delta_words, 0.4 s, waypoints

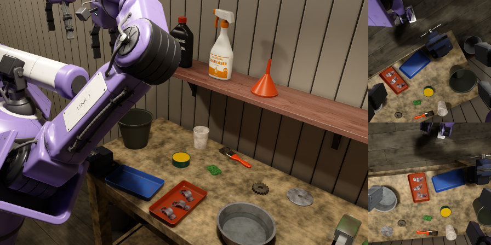R -178 295 856, 0 100 0, -52 0 86, 128. L -386 278 1090, 0 100 0, -52 0 86, 128. Camera 881, 2 48 88, 100 -4 0

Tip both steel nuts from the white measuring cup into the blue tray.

L right 8 down 10 away 3 tipnear 1 ccw 2 tipright 3
